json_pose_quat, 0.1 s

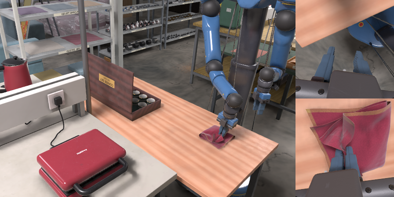R 452 105 42, -3 -14 -99, -18 -97 14, 8. L 241 218 132, 0 0 -100, -71 -70 0, 39. Base. Camera 1724 462 927, -73 -49 -48, -57 82 3
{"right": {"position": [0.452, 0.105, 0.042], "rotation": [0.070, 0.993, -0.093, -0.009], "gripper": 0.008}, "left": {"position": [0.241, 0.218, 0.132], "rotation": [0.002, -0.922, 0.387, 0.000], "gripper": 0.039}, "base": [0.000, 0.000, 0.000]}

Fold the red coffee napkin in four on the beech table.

{"right": {"position": [0.452, 0.110, 0.026], "rotation": [0.083, 0.992, -0.093, -0.007], "gripper": 0.030}, "left": {"position": [0.241, 0.217, 0.133], "rotation": [0.002, -0.923, 0.384, 0.001]}}
